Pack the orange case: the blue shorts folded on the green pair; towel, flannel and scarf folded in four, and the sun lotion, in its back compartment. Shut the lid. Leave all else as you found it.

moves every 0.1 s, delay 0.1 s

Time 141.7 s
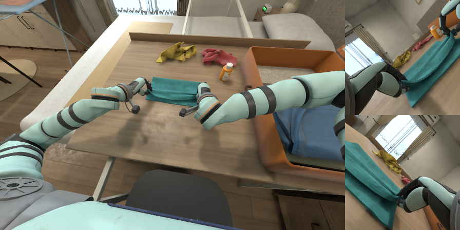C560 R525598330505591542513458590001t512535602i518549604m504548604e591545290 L470598337528590533467541415001t511467604i517453605m504454604e384585272 E509549

L500502496
hold
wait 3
R501499498
R502499498
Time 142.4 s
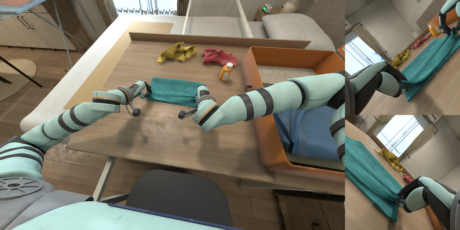C559 R525599329506591541514459590001t512535602i518549604m504548604e590545290 L470599336527590533467541415001t511467604i517453605m504454604e384585271 E509549

hold
R501499499
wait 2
Lt503487495i500509496m500503498
Lt502492498i500505498m499502499
Rt502508497i499493498m500497499 Lt501501500i500499500m499497500
Rt501503499i499496499m499499500 Lt501504501i500497501m500496501
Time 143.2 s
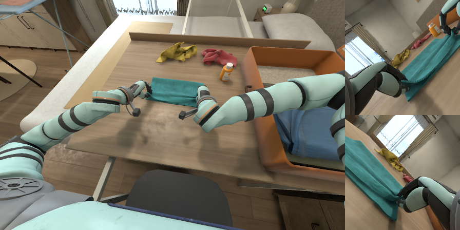C559 R525599329506591541514459590001t512535602i518549604m504548604e591546290 L470599336527590533467541415002t512468604i518453605m503453605e384585271 E509549

Rt501496502i500500501m499501501 Lt501505501i500497501
Rt501494502i500502501m500502501 Li500497500
Rt501490502i500505501m500505501 Lt500504500i500496500m500496500
Lm500497500
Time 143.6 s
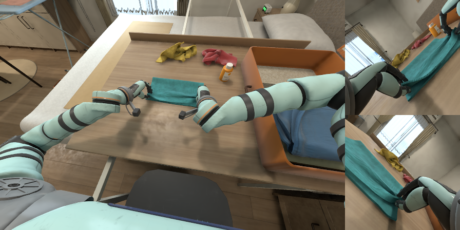C559 R525599329506591541514459590009t513529604i518551605m503551605e591546290 L470599336527590533467541415011t512473605i518449606m504449605e384585271 E509549

Rt500496500m500503500 Li500498500
hold
Rt500498500i500503500m500503500 Lt500504500i500497500m500497500
hold
Rt500498500
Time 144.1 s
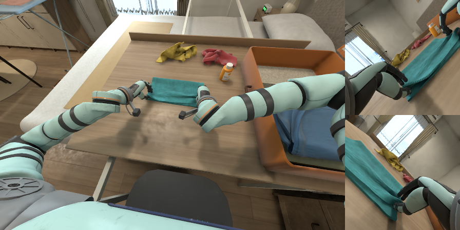C559 R525599329506591541514459590017t513524605i518554606m503554605e591546290 L470599336527590533467541415016t512475604i518446606m504446605e384585271 E509549

hold
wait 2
Rt500497500i500503500m500503500 Lt501502500i500497500m500497500
R500498498499499500500 L500499499499501501500
R501497493495498500500t500497500m500503500e504492498 L497497495496503503500t500503500i500497500m500497500
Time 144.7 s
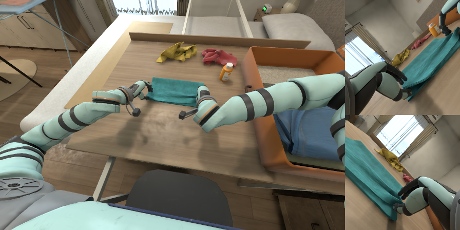C559 R525599329506591540513459590024t512521605i518558606m503558606e591545290 L470599336527591533467541415023t513479604i518443606m504443605e384585271 E509549

R502495484491496501500e508486496 L492495488492505505500t500502500
R504491482489494501500t500498500i500502500m500502500 L490492487491506507500t500503500i500498500m500498500
R507488489490492501500 L492488493493508507500t500502500
R510482496492489500500t500497500i500502500m500502500 L495483499494509507500t500502500i500498500m500498500
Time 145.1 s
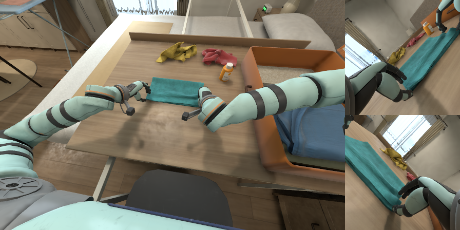C560 R526597323502596528507472596029t512519605i518560606m503560606e597538286 L466597332522595521457528414029t513481604i518440606m504440605e379572274 E509549

R512476498493487500500 L496479501495509506500
R513472499493486500500t500497500i500502500m500502500 L497476501495509505500t500502500i500498500m500498500
R513471499493486500500 L498475501496509505500t500502500
R514473499494486499500i500502500m500502500 L500478501497510505500t500502500i500498500m500498500
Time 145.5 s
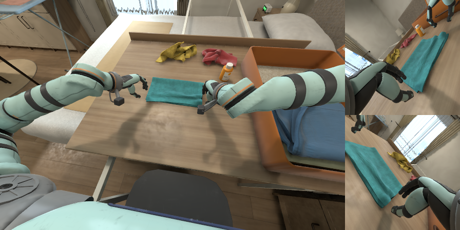C560 R530588323499598519490481598033t512516605i518562606m503562606e605531279 L464590333516598512445519419032t512483604i518438606m504438605e377562277 E509549

R515477499496486499500 L502481501498511504500t500502500
R516480500497486499500t501498500i500502500m500502500 L504484501498512504500t500502500i500498500m500498500
R518481500497485498500 L507486502499513504500
R519482500497485498500 L510486503499513504500t500502500i500498500m500498500
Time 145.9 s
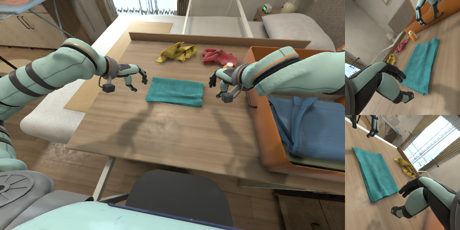C560 R538578323497599511467489594037t513515605i518564606m503564606e616524266 L465581333510599505429511430037t512485604i518436606m504436606e380555283 E509549

R520483500497485498500t500499500 L511486503499512504500
R522484501497485498500t500498500i500502499m500502499 L514487503499512503500t500502500
R523484501497485498500 L516488504499513503500m500499500
R524485501497485498500t500498500m500502500 L518490505499513503500t501502500i500498500m500498500
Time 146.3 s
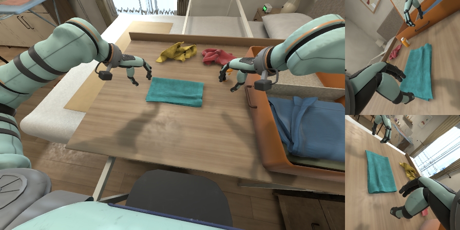C560 R547570323498600505446494584040t513513605i518566605m503566605e621522257 L470576335505600502417506445040t512487604i518434606m504434606e386554291 E509549

R525487501497485498500i500501500 L520491505499512503500
R522489501497487498500i500501500 L519492504500510503500
R517492500498490499500t500499500 L515494503500508503500t500501500
R510495500499494499500 L509496501500505502500
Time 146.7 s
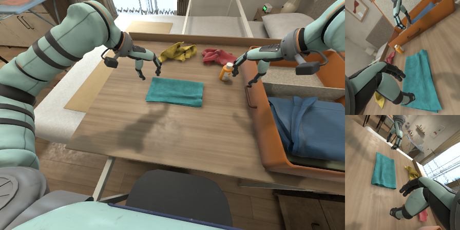C560 R556566324499600501431499573043t513512605i518567605m503567605e622522253 L477573337501600500409501459043t513488604i518433606m504432606e393553297 E509549

hold
R499498499500499500500
Re498497502 L499499499
hold
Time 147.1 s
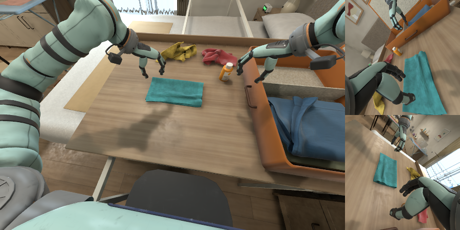C560 R558565324499600500427500568044t513511605i518567605m503567605e623522252 L479572338499600500407499463044t513489604i518433606m504432606e396553300 E509549

hold
hold
R500499498
L501498499500501500500
L510499500500503500500
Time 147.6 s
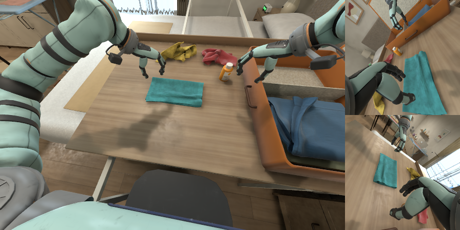C560 R558565324499600500427500568044t513511605i518567605m503567605e623522252 L480572338499600500407500463044t513489604i518433606m504432606e396553300 E509549

L521500500500506501500
L532502501500510502500
L540505501500513502500
L543508501500514503500
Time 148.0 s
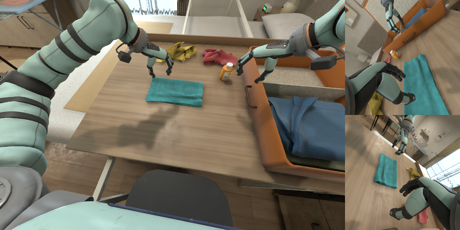C560 R558565324500600500427500569044t513511605i518567605m503567605e623522252 L488573339498600500404498472044t513489604i518433606m504432606e404553305 E509549

L542511500500514503500
L540513499500515502500
L537515498500515502500
L536517498500513502500
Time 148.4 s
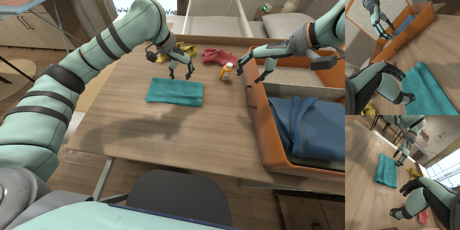C560 R558565324500600500427500569044t513511605i518567605m503567605e622522252 L508579339493600500400493497044t513489604i518433606m504432606e427556312 E509549

L535520498500512502500e543512502
L532525498501510502500
L526529497501509502500
L514526497501506501500
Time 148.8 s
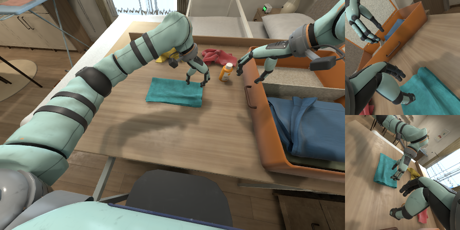C559 R558565324499600500427500569044t513511605i518567605m503567605e622522252 L522589339489599501401489512044t513489604i518433606m504432606e440560313 E509549

L503519499
L498510499501500500500
L498502499
hold
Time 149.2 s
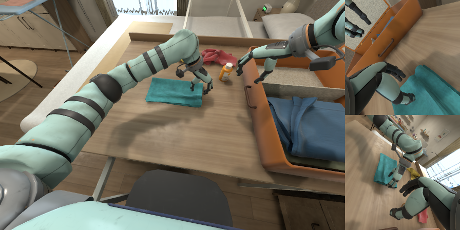C559 R558565324499600500427500569044t513511605i518567605m503567605e622522252 L526598338488599502402488518044t513489604i518433606m504432606e445565312 E509549

hold
L499504499
L498509499
L498511499
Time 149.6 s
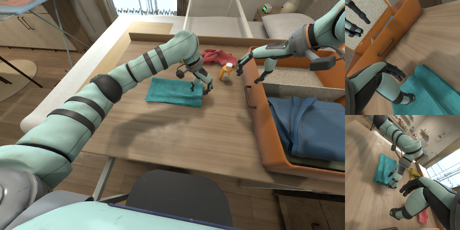C559 R558565324499600500427499569044t513511605i518567605m503567605e622522252 L526599339488599502402488518044t513489604i518433606m504432606e445566311 E509549

L499510499
L499505499
hold
Li500499500m500499500
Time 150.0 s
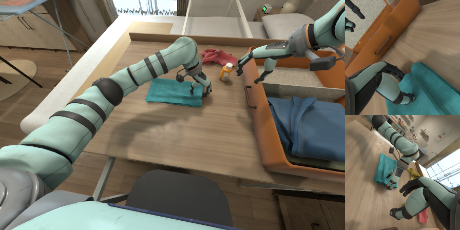C559 R558565324499600500427499569044t513511605i518567605m503567605e623522252 L526602339488599502402488518044t513489604i518433606m504433605e445568311 E509549

Li500498500
L498502499500500500500t500498500i500501500m500501500
L498502500500500498500t500494500i500504500m500502500
L497502500500500497500t501489499i500507499m500504499
L496501500500500498500t501485498i500510499m500505499
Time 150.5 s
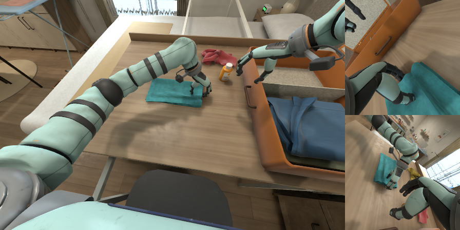C559 R558566324499600500427499569044t513511605i518567605m503567605e622522252 L526603339490600502402490518042t513488604i518434605m504433605e444569311 E509549

L496501499t501486498i500509499m500505499
Lt501488498i500507499m500505500
L498501499t501490498i500506499m500505500
Lt501492498m500505499
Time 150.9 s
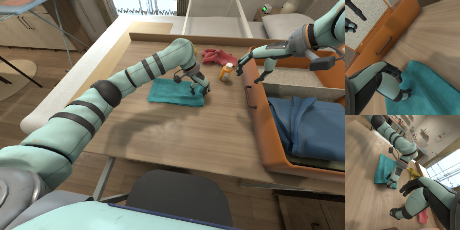C559 R558565324499600500427500569044t513511605i518567605m503567605e623522252 L525603339492600502402492518020t513476603i518445604m504440604e443570311 E509549

L498500499t501493498i500504499m500504499
L497500500t501493499i500504500m500504500
hold
L498500499t500494499i499504499m500503500
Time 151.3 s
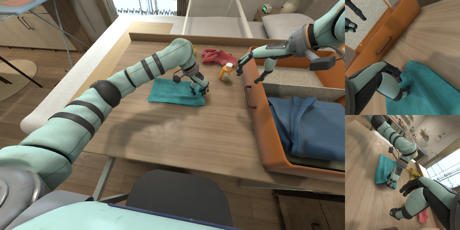C559 R558565324499600500427500569044t513511605i518567605m503567605e623522252 L524603339492600502402492518013t513472602i518448604m504444604e443570311 E509549

L497501499t500493498i499505498m500504499
Li500506498
L497501500i500505499
hold
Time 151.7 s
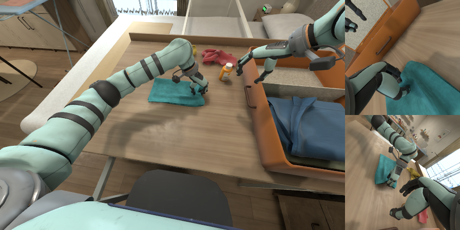C559 R558565324499600500427499569044t513511605i518567605m503567605e622522252 L524603339492600502402492518009t513470602i517449604m504447604e442570311 E509549

L496501499
Lt501493499
L497501500i500505499
L497501500m500503500
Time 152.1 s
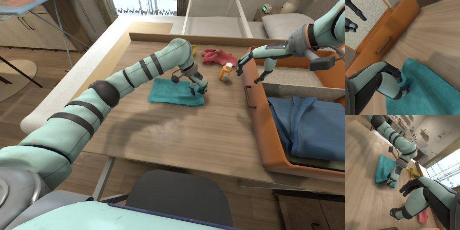C559 R558565324499600500427499569044t513511605i518567605m503567605e622522252 L523603339492600502402492518008t513469603i517449604m504447604e441570311 E509549

Lt501493498i500507498m500504499
hold
Lt501493498
Lm500504499
hold
L497500499
L497495500499500499500i499508498
L496488500499500498500m500504499
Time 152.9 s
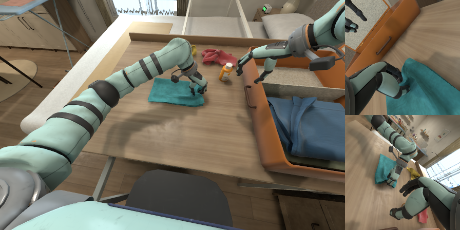C559 R558565324499600500427499569044t513511605i518567605m503567605e622522252 L523602339492600502402492518008t513469603i518449605m503448605e441570311 E509549

L493479500500500496500t501492497m500504499
R499498499 L491473500500500495500t501491497m500504499
L488472500499500495500
L485473501499500494500i500507498
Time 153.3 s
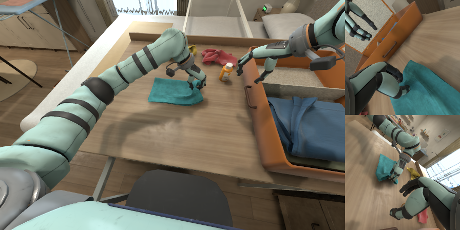C559 R558565324499600500427499568044t513511605i518567605m503567605e622522252 L520594339498600501402498518006t513469603i517451605m503449605e438567311 E509549

L482476502498500492500
L479479503498500492500m500504499
L476482503498500492500
L475485502498500493500t501490497
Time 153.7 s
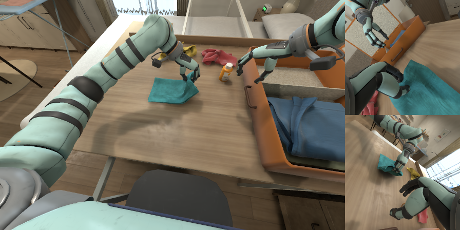C559 R558565324499600500427499569044t513511605i518567605m503567605e622522252 L513584341509600499402509518006t513469603i517451605m503450605e429565311 E509549

L480489502499500494500
L486493501499500496500
L492496500i500508497m501504498
hold
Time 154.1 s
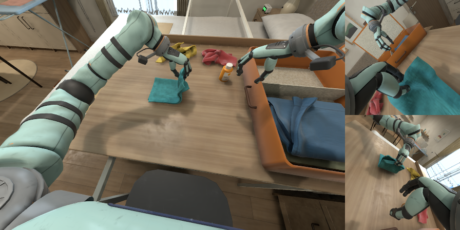C559 R559565324499600500427500569044t513511605i518567605m503567605e623522252 L505580342517598497403517517005t513468603i517451605m503449605e421566309 E509549

hold
hold
hold
hold
Le499496501
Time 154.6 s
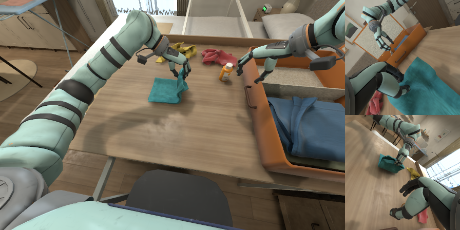C559 R558565324499600500427500569044t513511605i518567605m503567605e623522252 L505580342517599497403517517005t513468603i518451605m504450605e421566309 E509549

Le492483503
Le488472504
Le489468503
Le492467502
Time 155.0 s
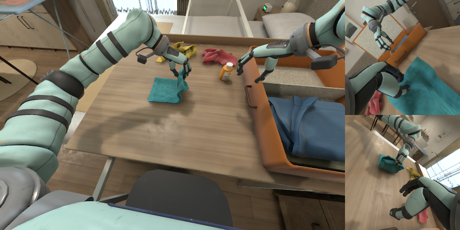C560 R558565324499600500427500569044t513511605i518567605m503567605e623522252 L505580342517599497403517517005t513468603i518451605m504450605e418559309 E509549

Le495467501
Le498471501
hold
hold
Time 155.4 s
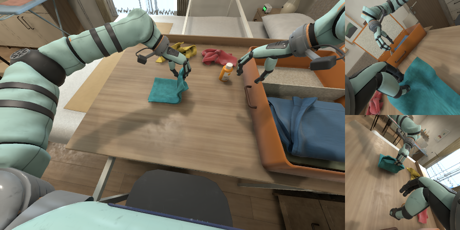C560 R558565324499600500427500568044t513511605i518567605m503567605e623522252 L505580342517599497403517517005t513468603i518451605m504450605e415545310 E509549

hold
L499499499
hold
L497499499500500498500
L491499500500500496500
